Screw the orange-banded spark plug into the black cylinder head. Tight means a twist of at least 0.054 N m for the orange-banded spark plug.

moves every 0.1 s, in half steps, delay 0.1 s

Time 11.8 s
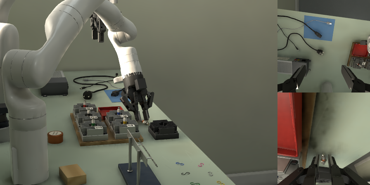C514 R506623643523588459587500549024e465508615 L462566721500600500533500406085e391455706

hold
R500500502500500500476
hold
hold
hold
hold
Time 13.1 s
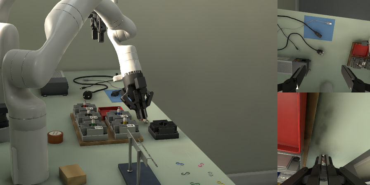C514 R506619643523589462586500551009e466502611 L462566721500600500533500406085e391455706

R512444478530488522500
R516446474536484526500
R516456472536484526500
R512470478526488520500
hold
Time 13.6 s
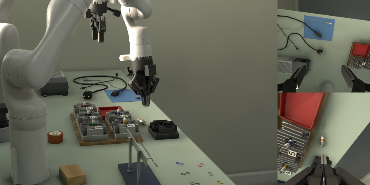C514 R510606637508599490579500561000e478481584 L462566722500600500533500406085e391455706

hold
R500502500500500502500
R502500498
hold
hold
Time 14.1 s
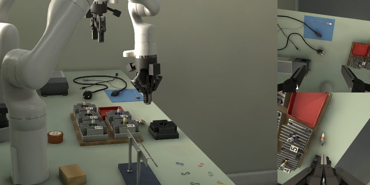C514 R510605636505600493578500563000e479480583 L462566721500600500533500406085e391455706

hold
R490506514494502496524
R478514528488506490500
R468524538482508486500
R474526536478510482500
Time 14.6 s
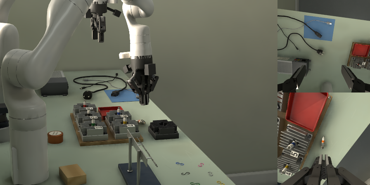C514 R507607640509599487580501560016e476483588 L462566721500600500533500406085e391455706

R474530530476510482500
R480534522474512482500
R490538510474512482500
R494542504476508484500
R500542498486506490500
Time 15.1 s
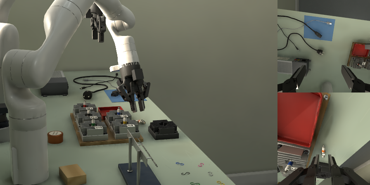C514 R502616646521591463586500551024e465500610 L462566721500600500533500406085e391455706

R502538494
R506524496
R500514498
R500506498
R500502500
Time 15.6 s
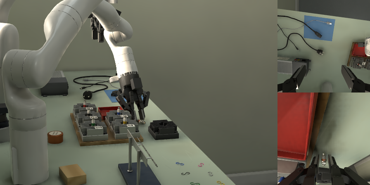C514 R502623645523588459587500550024e463508616 L462566722500600500533500406085e391455706

hold
R500500500500500500476
hold
hold
hold
hold
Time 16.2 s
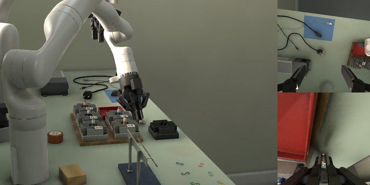C514 R502623645523588459587500550009e463508616 L462566721500600500533500406085e391455706

hold
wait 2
R502486500
R502472498504498502500
R506454494514496508500
R508446486522496514500
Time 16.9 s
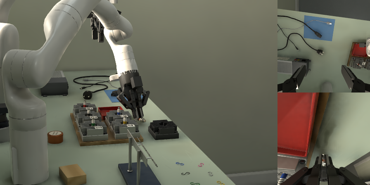C514 R502619645523590462586500551009e465502612 L462566721500600500533500406085e391455706

R516442478532494522500
R516446472538492528500
R520454466540492528500
R520460468538492526500
R522470466536492526500
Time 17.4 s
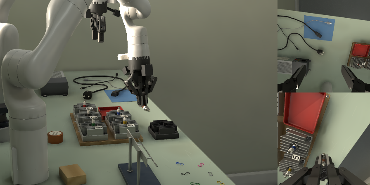C514 R506606639507599490583500556009e476482588 L462566722500600500533500406085e391455706

R522476466534492526500
R522480466532492526500
R522484466530492528500
R524490464530492528500
R524496462532492528500
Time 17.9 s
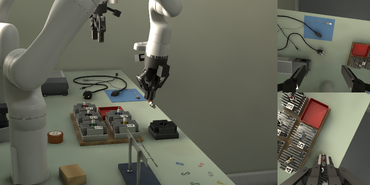C514 R513599628482596522577500563009e497478553 L462566721500600500533500406085e391455706

R526498462534492530500
R528500460534492534500
R528504460536492538500
R528510460538490540500
R526518464540490542500
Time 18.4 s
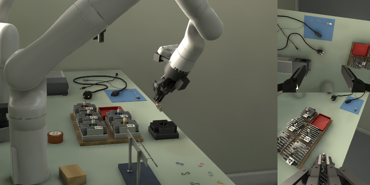C514 R519599619457578545573500569009e514492530 L462566721500600500533500406085e391455706

R522520470538490542500e573650445
R516524476532490536500
R512522484526492528500
R506516492516494522500
R502510496510496514500
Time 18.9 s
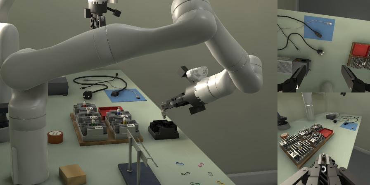C514 R525603611433543560566500575009e531527516 L462566721500600500533500406085e391455706

R498506500506498506500
hold
hold
hold
hold
R500510500498500502500
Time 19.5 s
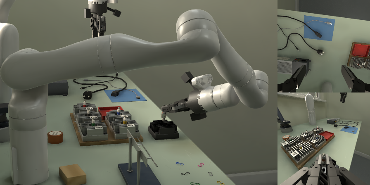C514 R525605610429536561565500576009e533534516 L462566721500600500533500406085e391455706

R502522500
R500528498
R500526498
R500522500
R500516500
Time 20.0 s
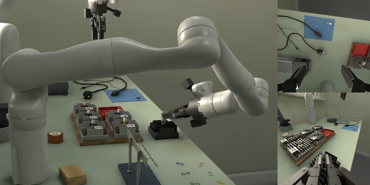C514 R525611610429536561565501576009e534538517 L462566721500600500533500406085e391455706

R500510500
R502510500
R500508500
R500504500
hold
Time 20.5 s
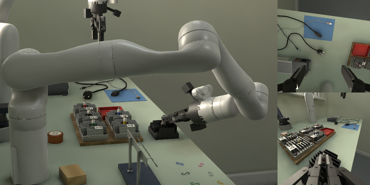C514 R525613610429536561565501576009e534541517 L462566721500600500533500406085e391455706

hold
hold
R500504500498500500514
hold
R500504500500500500500
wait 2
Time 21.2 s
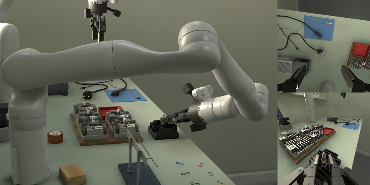C514 R525614610429535560565502576023e534541517 L462566721500600500533500406085e391455706

hold
R500498500496496496500
R500498500490490486500
R500494504484484476500
R498494504478478470500
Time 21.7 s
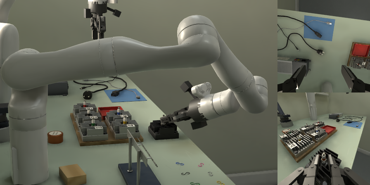C514 R525613610429543555561501579023e534538520 L462566721500600500533500406085e391455706

R498496504476474464500
R498496504478474460500
R500498504480476460500
R498498504482474460500
R496500502482474458500
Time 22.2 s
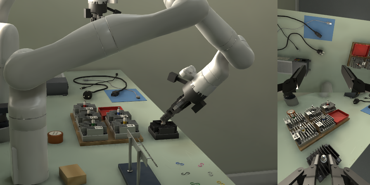C514 R525612611440575527542500591023e528516537 L462566721500600500533500406085e391455706

R496498502484476458500
R496500504488476458500
R498502502489474456500
R496500502491474456500
R496500500493474456500
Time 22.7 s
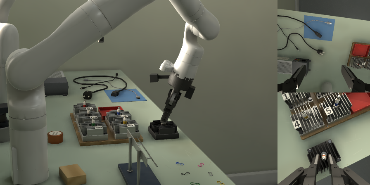C514 R523613612475597504516500599023e511492552 L462566721500600500533500406085e391455706

R496502500496476460500
R494502502498482466500
R496500500498490476477
R498498500500498490500
R500500498500518498500e482490514
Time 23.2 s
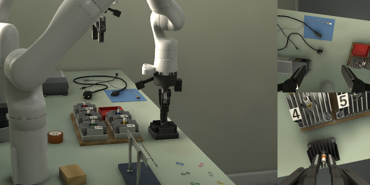C514 R522613612500600500503500600009e499482558 L462566721500600500533500406085e391455706

R500500500500544500500e478490522
R500500500500558500500
R500500500500562500500
R500500500500564500500
R500500500500564500500
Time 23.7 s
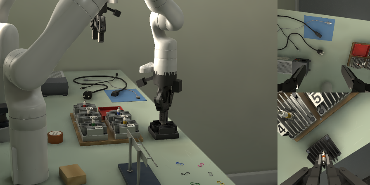C514 R522613612500600500547500588009e494480562 L462566721500600500533500406085e391455706

R500500500500564500500
R500500500500562500500
R500500500498562500500
R500500500498564500500
R500500500500564500500
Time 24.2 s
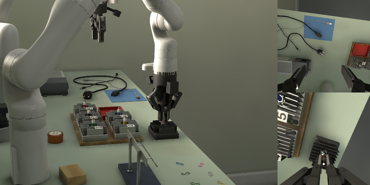C514 R522613612500600500589500545009e489478567 L462566721500600500533500406085e391455706

R500500500500564500500
R500500500500564500500
R500500500500564500500
R500500500498564500500
R500500500498564500500
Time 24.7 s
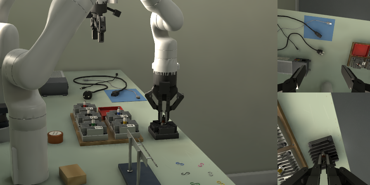C514 R522613612500600500599501484009e485477572 L462566721500600500533500406085e391455706

R500500500500562500500
R500500500500562498500e476500526
R500500500498564500500e474502528
R500500500498564500500
R500500500498564498500
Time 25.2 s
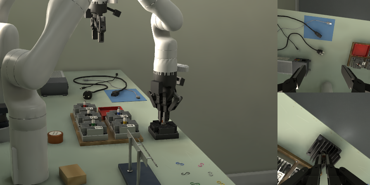C514 R522613612499600500571501430009e479477578 L462566721500600500533500406085e391455706

R500500500500564498500
R500500500500562500500
R500500500498560500500
R500500500498562500500
R500500500500562500500
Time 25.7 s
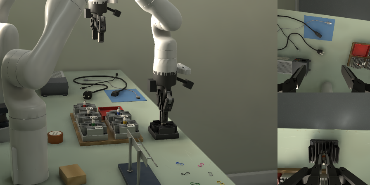C514 R522613612500600500518500402009e474478584 L462566721500600500533500406085e391455706

R500500500500562500500
R500500500498562500500e466514540
R500500498498562500500e455524557
R500500498498564500500e449532565
R500500498498572500500e445544573
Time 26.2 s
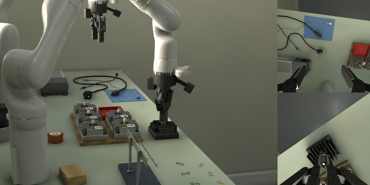C514 R522613612500600501452501412009e464483596 L462566721500600500533500406085e391455706

R500500498498578500500e443556579
R500500500498558498510e455552563
R500500500496524498509
R500500500496484500500e506492492
R500500498498446500500e533460454
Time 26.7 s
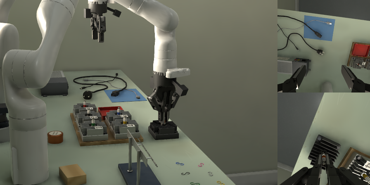C514 R522613612500600500422500437013e456492608 L462566721500600500533500406085e391455706

R502500498500424500500e549448431
R500500500500420500500e555450425
R500498502500422500500e555460425
R500498500500422500500e553468427
R500498500502426498500e551476433
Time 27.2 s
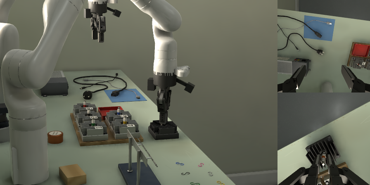C514 R522614612500600500482500402018e469481591 L462566721500600500533500406085e391455706

R500498502502432500500e545484441
R500498500500436500500e536494460
R500498500500438500500
R500500500500438500500
R500502500500436500500
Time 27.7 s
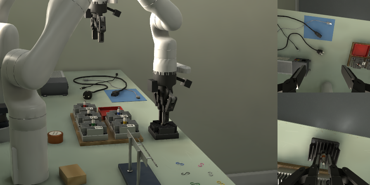C514 R523613612500600500551500414018e480477577 L462566721500600500533500406085e391455706

R500502500500436502500
R500500500500438502500
R500500500502438500500
R498500500502436500500
R500500498500436500500
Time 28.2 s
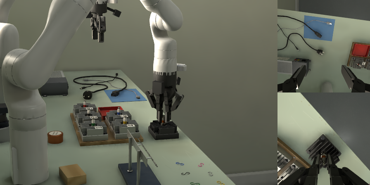C514 R523613612500600500589500454018e485477572 L462566721500600500533500406085e391455706

R500500500500436500500
R500502500500436502500
R500500500500438502500
R500500500500438500500
R500500500500436500500
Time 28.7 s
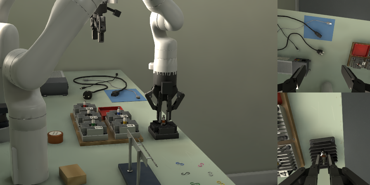C514 R523613612500600500599500514018e490478567 L462566721500600500533500406085e391455706

R498502498500436500500
R500500500500438500500
R498500500500434502500e530514474
R500502500500430502500e547524455
R502502500500426500500e561536443
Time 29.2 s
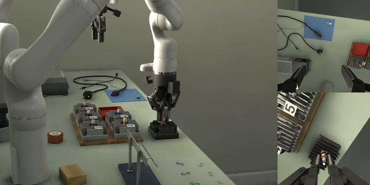C514 R522613612500600500566500575018e499482558 L462566721500600500533500406085e391455706

R500500500500424500500e565546441
R500500500500424500500e567556441
R500502500500422500482e569568445
R502502500500444500500e552556461
R502500500500482500500e522526486
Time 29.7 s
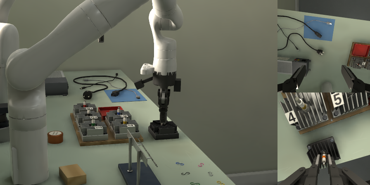C514 R522613612500600500507500600013e514494545 L462566721500600500533500406085e391455706

R498502500498522500500e486484514
R498502500498558502500e452448541
R498502498500576502500e435436555
R498502498500578500500e431442561
R498502500498576498500e433452563
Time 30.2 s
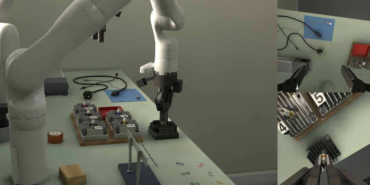C514 R523613612499600501551500586009e504485553 L462566721500600500533500406085e391455706

R498502500498576498500e435462565
R498502500498572498500e437472563
R500502500498566498500e445480559
R500502500498564498500e459488544
R500500500498564498500e472494530
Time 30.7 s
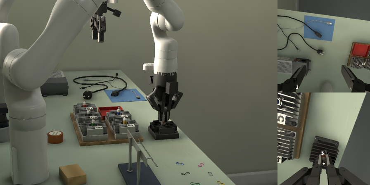C514 R523613612499600501592500540009e491479565 L462566721500600500533500406085e391455706

R500500500498562500500e480498524
R500500500498562500500
R500500500498564500500
R500500500500564500500
R500500500500562498500
